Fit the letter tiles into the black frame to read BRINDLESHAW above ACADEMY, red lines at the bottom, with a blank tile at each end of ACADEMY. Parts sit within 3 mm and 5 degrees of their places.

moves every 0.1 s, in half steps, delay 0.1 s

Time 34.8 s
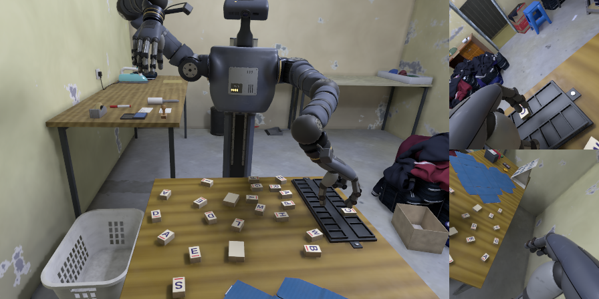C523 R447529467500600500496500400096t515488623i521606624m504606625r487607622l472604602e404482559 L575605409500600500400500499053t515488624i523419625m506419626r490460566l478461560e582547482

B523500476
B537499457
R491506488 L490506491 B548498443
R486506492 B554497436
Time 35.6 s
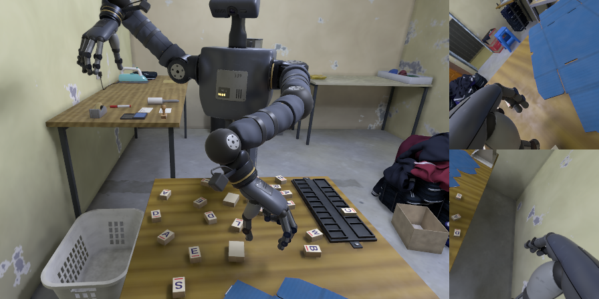C523 R413529459500600500469500405096t515488623i521606624m504606625r487607622l472604602e396483560 L520606368500600500404500527053t515488624i523419625m506419626r490460566l478461560e547547437

L504498505 B517499480
R507496506 L507496506
L510494505
hold
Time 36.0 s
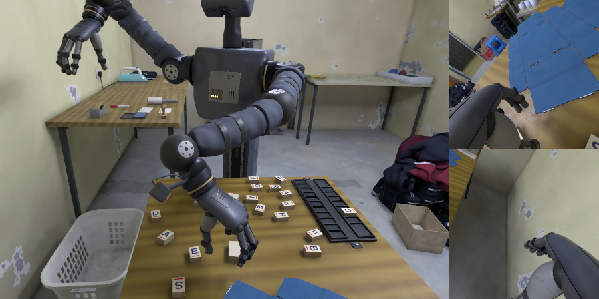C523 R403530458501600500462500407096t515488623i521606624m504606625r487607622l472604602e394483560 L504606359501600500406501534053t515488624i523419625m506419626r490460566l478461560e536547426

hold
L495502498
hold
L501498502500498500500
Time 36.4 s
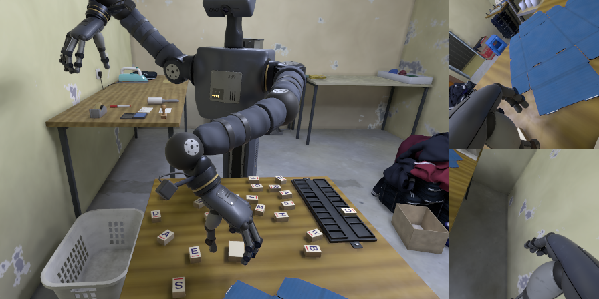C523 R404529458500600500462500407096t515488623i521606624m504606625r487607622l472604602e394482560 L505606360500600500406500534053t515488624i523419625m506419626r490460566l478461560e537547426

hold
hold
hold
L497502499500502500500
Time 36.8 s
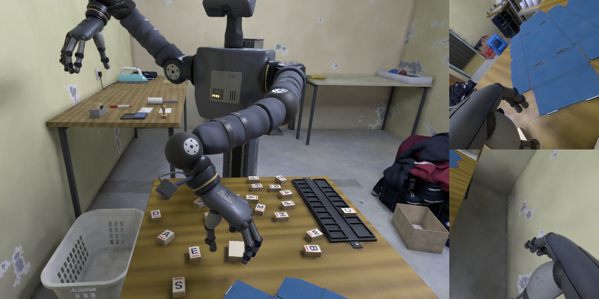C523 R404529458500600500462500407096t515488623i521606624m504606625r487607622l472604602e394482560 L506605360500600500406500533053t515488624i523419625m506419626r490460566l478461560e536547427

L495502498500506500500
L490500495500514500500
L485500495500520500500
L482498492500526500500
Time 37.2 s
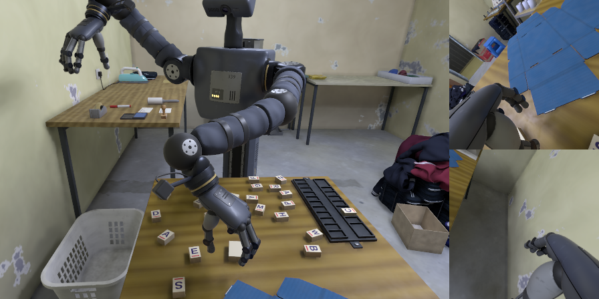C523 R404529458500600500462500407096t515488623i521606624m504606625r487607622l472604602e394482560 L504606359500600500408500538053t515488624i523419625m506419626r490460566l478461560e536547427

L476498488500530500500
L474500488500532500500
L472500489500534500500
L474500488500534500500
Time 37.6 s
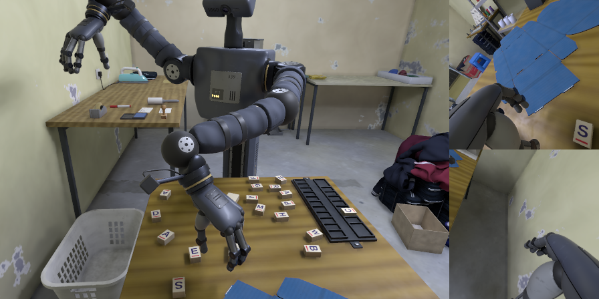C523 R404529458500600500462500407096t515488623i521606624m504606625r487607622l472604602e394482560 L499606357500600500418500557053t515488624i523419625m506419626r490460566l478461560e537547426

L474500488498534501500
L474500488498536501500
L474500486500534500500
L474500486501534502500
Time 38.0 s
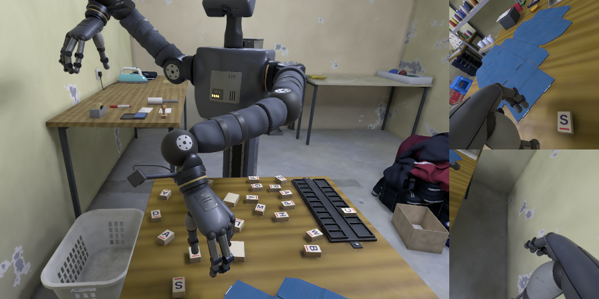C523 R404529458500600500462500407096t515488623i521606624m504606625r487607622l472604602e394482560 L493606354500600500436501577053t515488624i523419625m506419626r490460566l478461560e539547426

L472500489501534502500e506496498
L474502488500534500500e502494499
L474502488500534500500
L477508489500532500500
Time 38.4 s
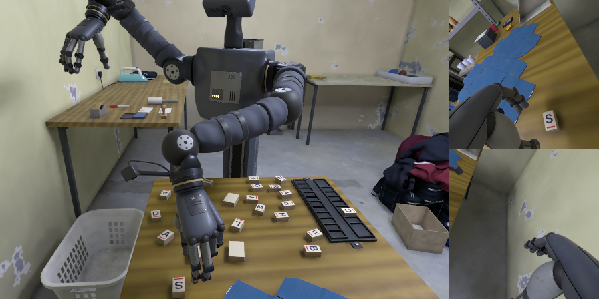C523 R404529458500600500462500407096t515488623i521606624m504606625r487607622l472604602e394482560 L487606351500600500459500591053t515488624i523419625m506419626r490460566l478461560e539546426

L479514491498528501500
L482518492498522501500
L487518494500516500500
L492514496501510502500
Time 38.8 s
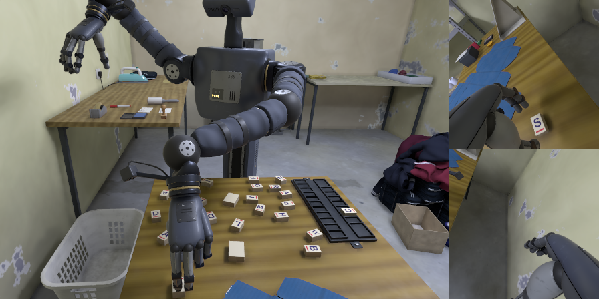C523 R404529458500600500462500407096t515488623i521606624m504606625r487607622l472604602e394482560 L483609349501600500479500598053t515488624i523419625m506419626r490460566l478461560e538548426

L495510498
L499506498500502500500
hold
hold
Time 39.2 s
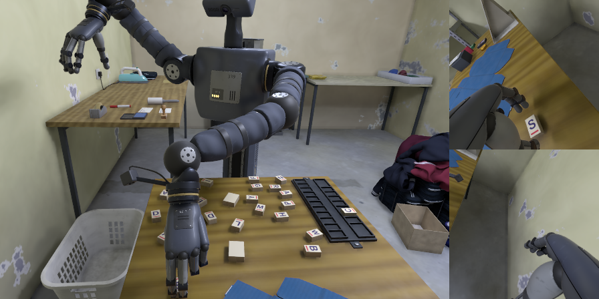C523 R404529458500600500462500407096t515488623i521606624m504606625r487607622l472604602e394482560 L481611349500600500484500599053t515488624i523419625m506419626r490460566l478461560e537549427

L501510502t500496500i500504500m500505500
L501522502t500495500i500505500m500506500
L501524502t500495500i500505500m500506500
L500520500t500496500i500505500m500506500
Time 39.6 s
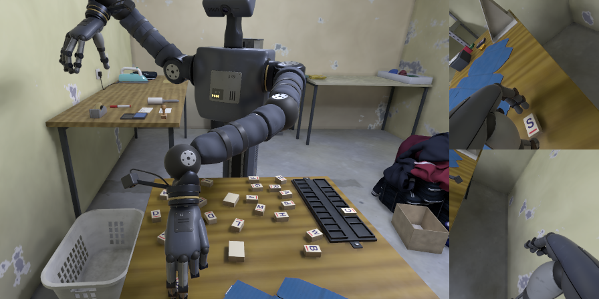C523 R404529458500600500462500407096t515488623i521606624m504606625r487607622l472604602e394482560 L481613349500600500484500599047t515485624i523422625m506423626r490460566l478461560e537551427

L502512499t500496500i500505500m500506500
L500504500t500496500i500505500m500506500
L500500500t500496500i500505500m500506500
Lt500496500i500505500m500506500
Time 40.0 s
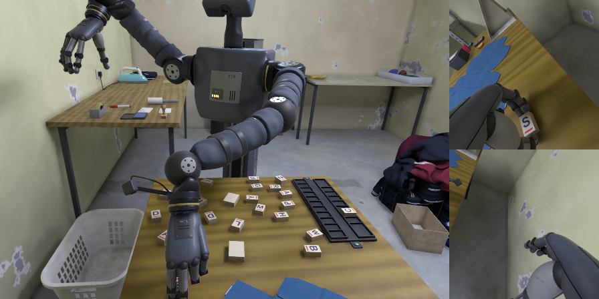C523 R404529458500600500462500407096t515488623i521606624m504606625r487607622l472604602e394482560 L481616349500600500484500599036t515480624i523428625m506430626r490460566l478461560e536552427

L500496500t500501500i500505500m500501499
L503490501t500498500i501500500m500502499
L507478506498504501500t500493499i500501500m500504499r500500499l500500499
L514468514500508500500t501489498i500501499m500505499r500500497l501500497
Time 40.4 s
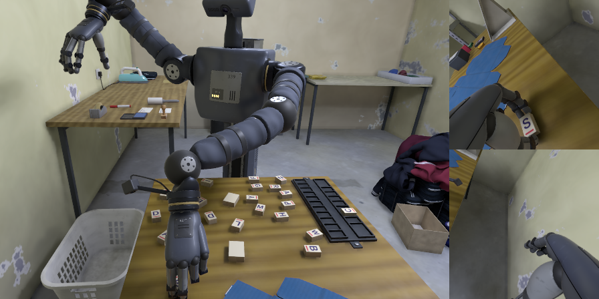C523 R404529458500600500462500407096t515488623i521606624m504606625r487607622l472604602e394482560 L481615349500600500484500599033t515481625i524433626m506433625r490460566l478461560e537552427

L530466527500514500500t501491498i499503499e574472481
L541468540500520500500t500491498i499504499m500506498r500500497l501500497
L555472554502528499500t500492499r500500497l500500498
L563476566502534499500l500500498
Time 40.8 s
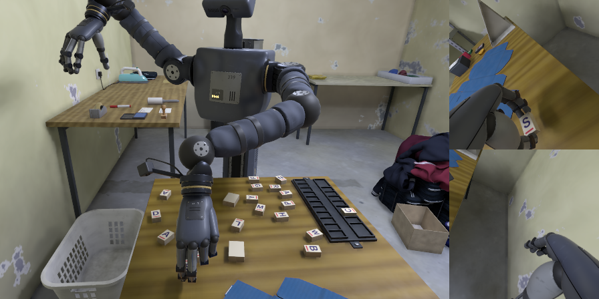C523 R404529458500600500463500407096t515488623i521606624m504606625r487607622l472604602e394483560 L487609355500600499495501600031t516479624i523432625m506433626r490460563l479461556e553547424

L570484572501538502500r500500497l500499498e629482513
L572490573501540502500e624482524
L573496575502538499500
L573500575502538499500r500499499l500499498
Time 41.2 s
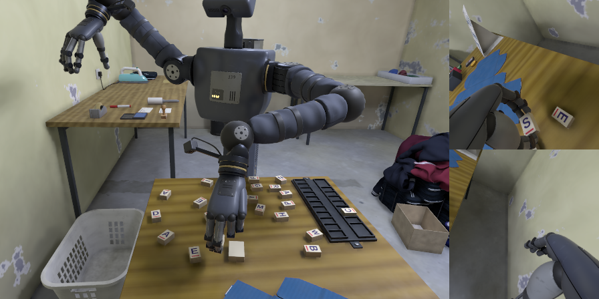C523 R404529458500600500462500407096t515488623i521606624m504606625r487607622l472604602e394483560 L502605370500600499522501598031t515479625i523432625m507433626r490460560l479460554e581542427

L572500573502540499500
L573500575502540499500
L573500575502538499500r500499499e592488562
L572502573502538499500
